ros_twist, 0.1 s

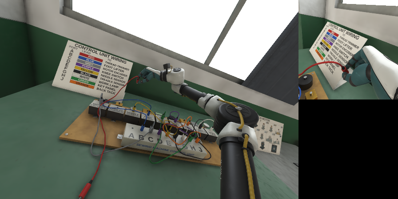R 655 -522 204, 44 41 -80, 90 -17 40, 2, tips 15 35 124, 16 59 126, 7 45 63, -11 42 57, -22 42 52. Base. Head -52 10. Camera 267 -79 371, 48 -78 -41, -72 -61 33

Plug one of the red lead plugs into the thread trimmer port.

twist: {linear: {x: -0.003, y: 0.003, z: 0.098}, angular: {x: 0.07, y: -0.05, z: 0.00}}
gripper: {position: 0.000}
thumb: {thumb_x: 0.000, thumb_y: 0.000, thumb_z: 0.000}
index: {index_x: 0.000, index_y: 0.000, index_z: 0.000}
middle: {middle_x: 0.000, middle_y: 0.000, middle_z: 0.000}
ring: {ring_x: 0.000, ring_y: 0.000, ring_z: 0.000}
little: {little_x: 0.000, little_y: 0.000, little_z: 0.000}
cmd_vel: {linear: {x: 0.000, y: 0.000}, angular: {z: 0.00}}
head: {pan: 0.00, tilt: 0.00}
